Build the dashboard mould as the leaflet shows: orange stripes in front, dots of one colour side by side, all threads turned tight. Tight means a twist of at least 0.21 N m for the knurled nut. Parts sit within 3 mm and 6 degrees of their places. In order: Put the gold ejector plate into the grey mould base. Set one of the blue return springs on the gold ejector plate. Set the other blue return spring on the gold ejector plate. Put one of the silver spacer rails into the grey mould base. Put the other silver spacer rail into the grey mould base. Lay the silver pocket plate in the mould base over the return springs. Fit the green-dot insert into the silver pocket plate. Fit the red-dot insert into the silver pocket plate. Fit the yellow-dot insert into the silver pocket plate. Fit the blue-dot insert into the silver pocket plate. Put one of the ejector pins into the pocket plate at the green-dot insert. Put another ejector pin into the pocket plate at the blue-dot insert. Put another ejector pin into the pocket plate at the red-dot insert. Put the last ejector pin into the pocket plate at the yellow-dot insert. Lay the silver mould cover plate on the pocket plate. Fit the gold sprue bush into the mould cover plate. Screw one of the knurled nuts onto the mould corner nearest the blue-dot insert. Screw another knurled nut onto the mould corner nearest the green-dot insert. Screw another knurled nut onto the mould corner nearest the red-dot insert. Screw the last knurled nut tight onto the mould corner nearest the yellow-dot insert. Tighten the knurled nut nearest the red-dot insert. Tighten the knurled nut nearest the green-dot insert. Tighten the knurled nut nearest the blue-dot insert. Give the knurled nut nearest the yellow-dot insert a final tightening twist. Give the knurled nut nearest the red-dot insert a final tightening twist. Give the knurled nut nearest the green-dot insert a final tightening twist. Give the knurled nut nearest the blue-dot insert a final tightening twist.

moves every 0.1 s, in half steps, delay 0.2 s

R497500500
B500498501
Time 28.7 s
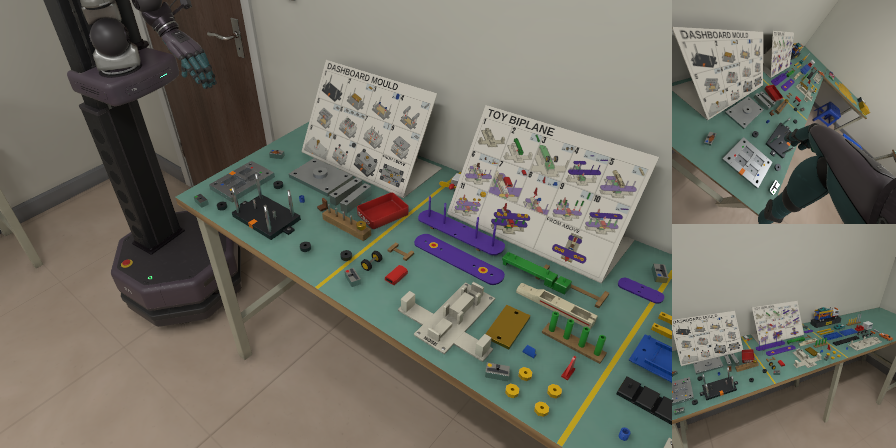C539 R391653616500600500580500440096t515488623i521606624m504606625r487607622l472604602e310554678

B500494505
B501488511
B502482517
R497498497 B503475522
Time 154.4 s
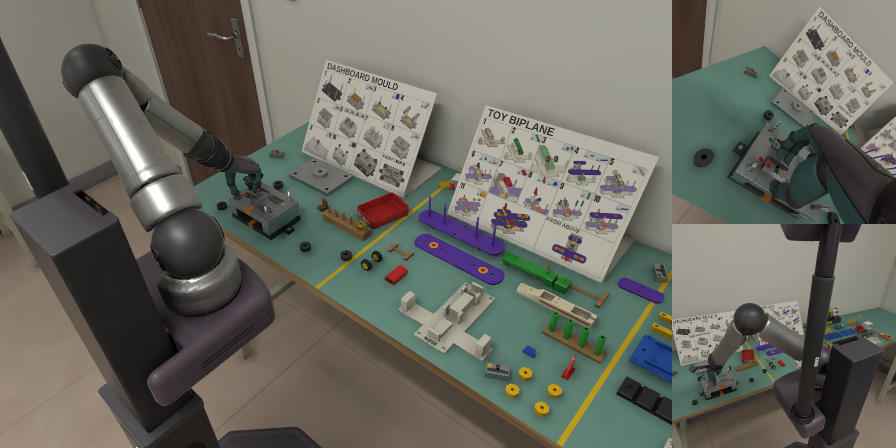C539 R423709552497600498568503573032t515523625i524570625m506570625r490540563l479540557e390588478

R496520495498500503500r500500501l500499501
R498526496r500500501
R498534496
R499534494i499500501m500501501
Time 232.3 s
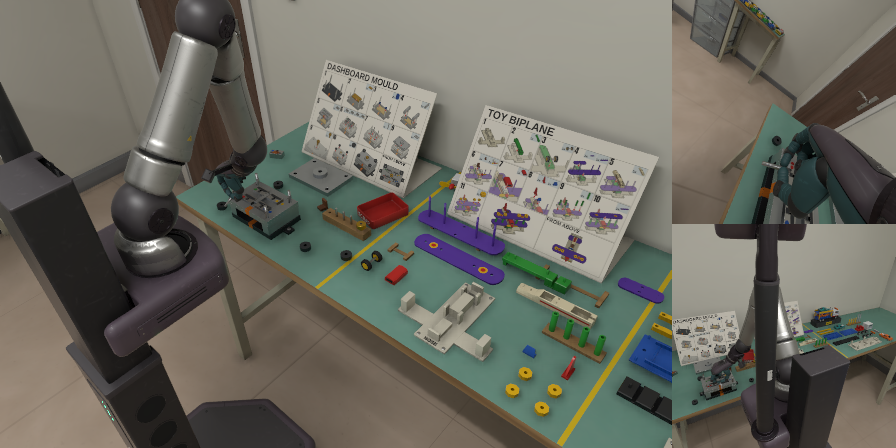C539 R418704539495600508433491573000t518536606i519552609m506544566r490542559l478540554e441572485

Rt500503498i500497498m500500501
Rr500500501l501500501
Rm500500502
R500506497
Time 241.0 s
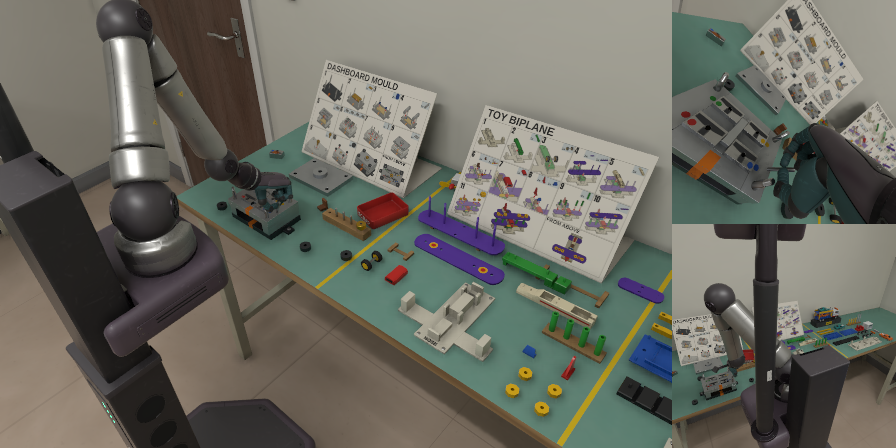C539 R448712536513599499567492573000t517536607i520552608m507544568r490542560l478540554e402578507

hold
R505496494
R508492489502500501500
R510482490500500500500
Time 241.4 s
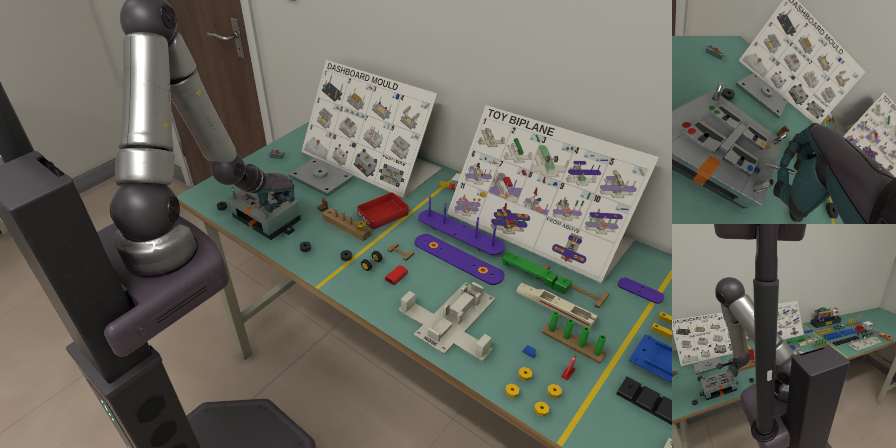C539 R448712537506600506568491573000t517536607i519552609m507544568r490542561l478540555e409577506

R506472492500500497500
R504464495496500495500
R501464496495500494500
R490466503493500492500
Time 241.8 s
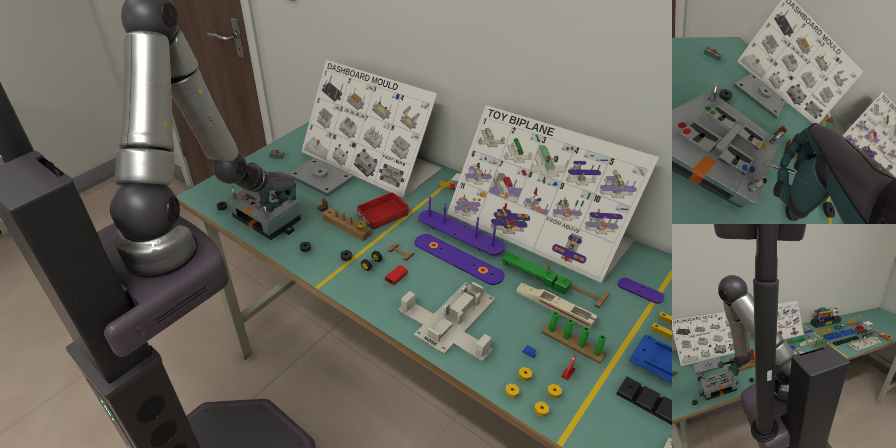C539 R449709536506600506568491573000t517536607i519552609m507544568r490542561l478540555e410575503

R479470512492500491500
R469470519490500490500
R465472524490500490500
R461478526492500491500
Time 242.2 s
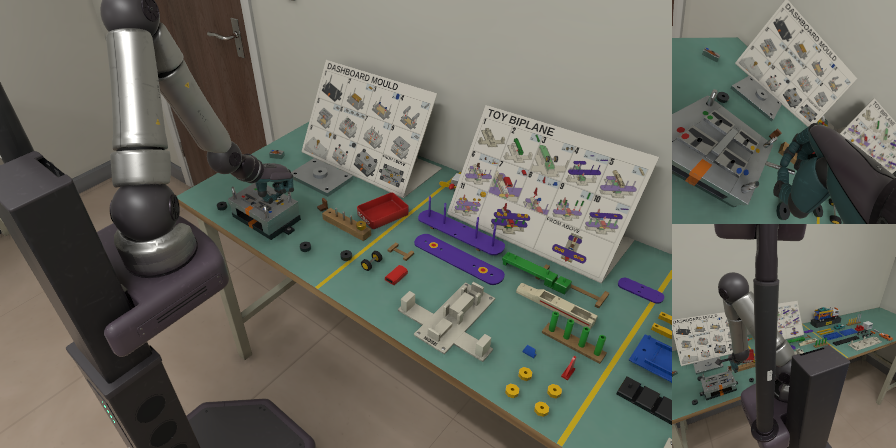C539 R448704536510599502568491573000t517536607i519552609m507544568r490542561l478540555e402571499

R460486527493500492500
R459492529493500492500
R459492529495500494500
R470494520496500495500
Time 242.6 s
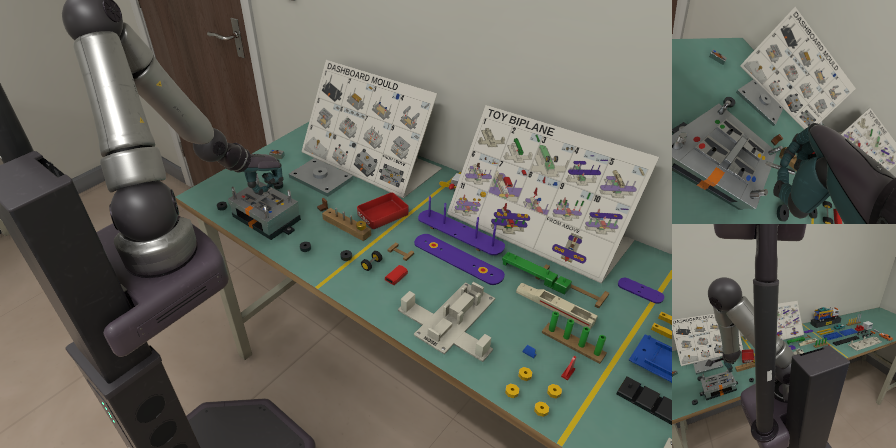C539 R442700540515599497567492574000t517536607i519552609m507544568r490542561l478540555e386572497

hold
hold
hold
hold
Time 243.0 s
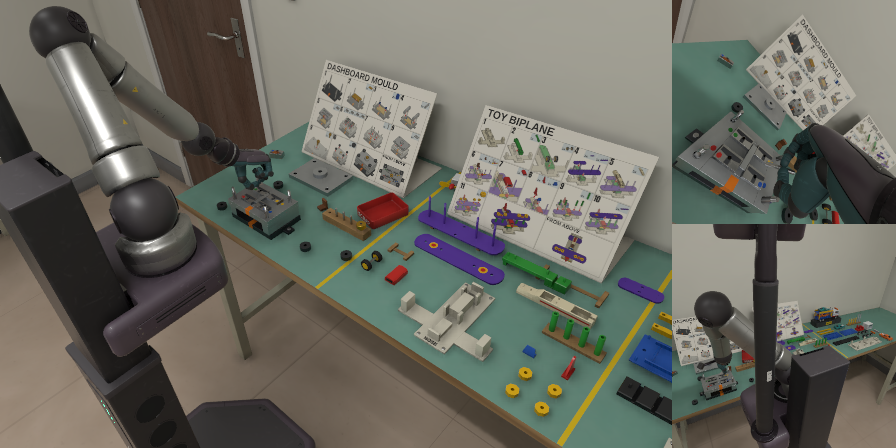C539 R437699544519598494567492574000t518536607i519552609m507544568r490542561l478540555e370578496

hold
hold
R501502498492490494500
R502506501484482488500
R502510501477476483500
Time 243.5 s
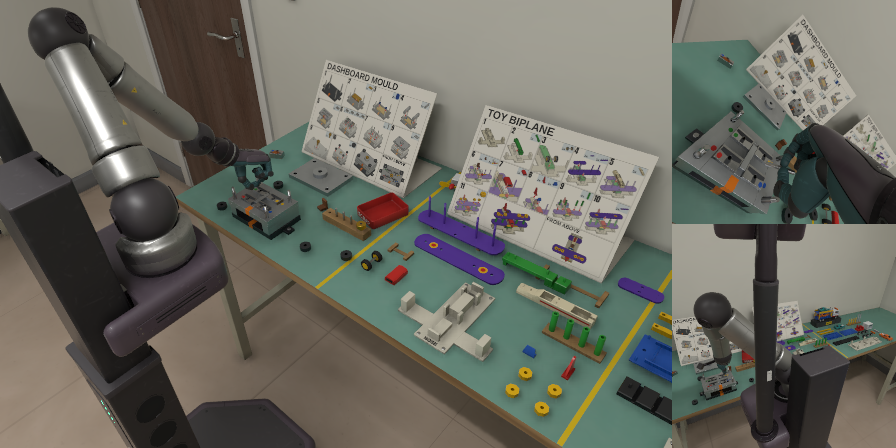C539 R437699544519598494567492574000t518536607i519552609m507544568r490542561l478540555e370578496

R502512501474474481500
R503512500474472481500
R503514500473472483500
R502514501473472483500
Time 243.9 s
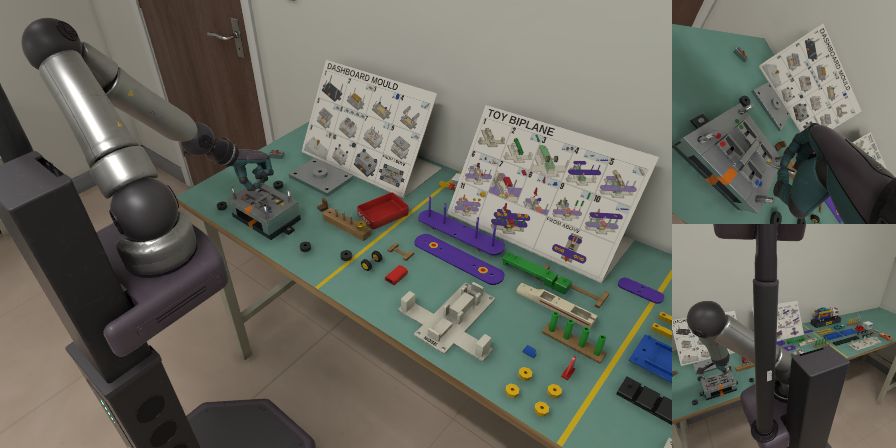C539 R437701544529594485556496583000t518536607i519552609m507544568r490542561l478540555e364583497

R501514498473474483500
R502512501474472481500
R500512500476474482500
R501516498482482487500
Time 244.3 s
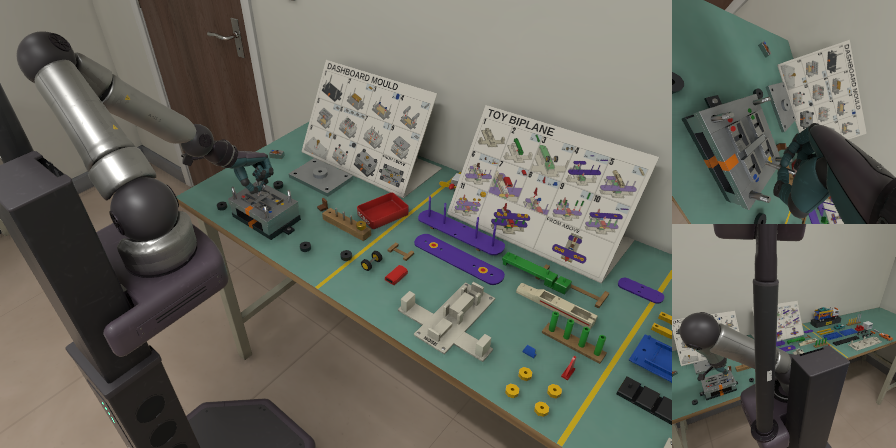C539 R438703544542588476542505591000t518536607i519552609m507544568r490542561l478540555e358589499

R500520497
R500522497
R500520497
R500514497
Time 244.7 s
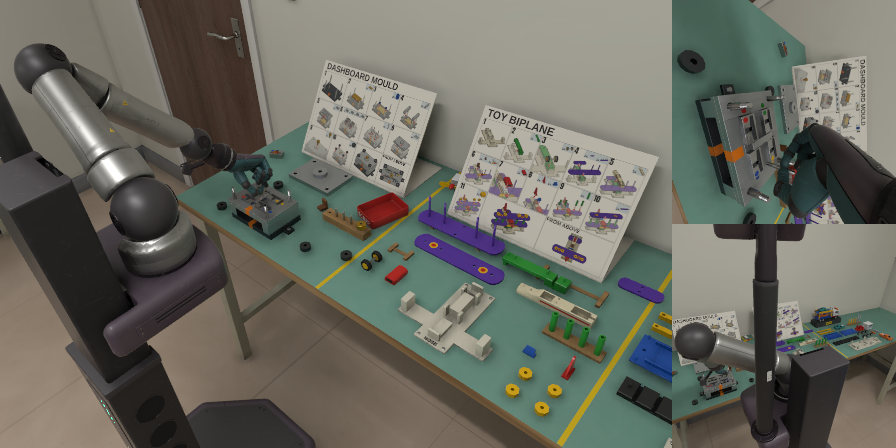C539 R438706544550582472533511594000t518536607i519552609m507544568r490542561l478540555e354595500

hold
hold
hold
hold
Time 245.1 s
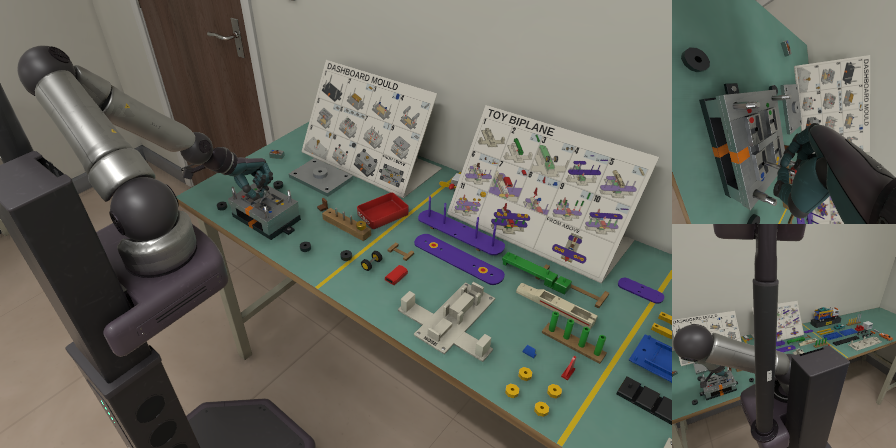C539 R438708544550582472533511594000t518536607i519552609m507544568r490542561l478540555e354597502

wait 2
R502504497
R502508497
R504510495
R505506496
R505504496
R507502498
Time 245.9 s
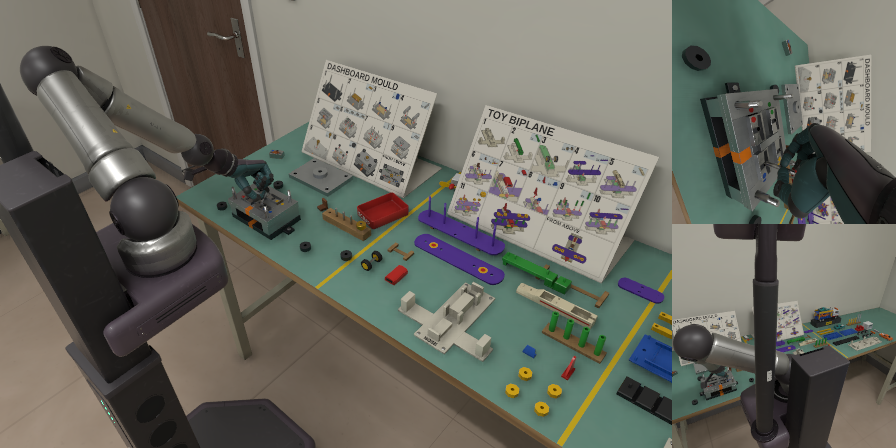C539 R439710544550582472533511594000t518536607i519552609m507544568r490542561l478540555e354597503

R506502499
R506502499
hold
hold
